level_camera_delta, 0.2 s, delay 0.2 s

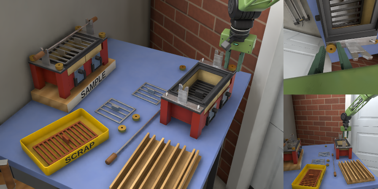R 333 671 1042, 0 100 0, -88 0 47, 33. Base. Camera 797, 1 60 80, 100 -1 0

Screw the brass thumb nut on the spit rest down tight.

R500500500500425500500 B500500500
